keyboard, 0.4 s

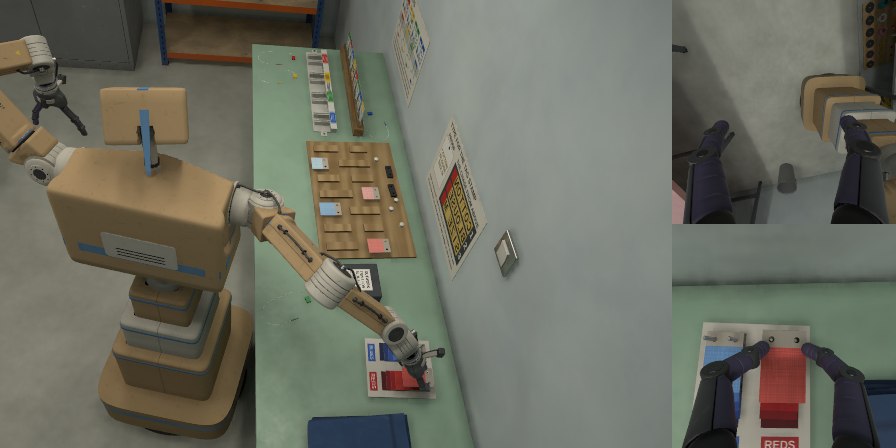R 474 1463 615, 51 86 0, 2 -1 -100, 37, tips 0 -25 146, 0 28 147. L -659 1293 1270, 0 100 0, 99 0 -16, 126, tips 0 75 146, 0 -74 147. Base. Camera 1528, 12 79 60, 99 -15 0

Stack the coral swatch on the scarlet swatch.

R> f2 w1 x15
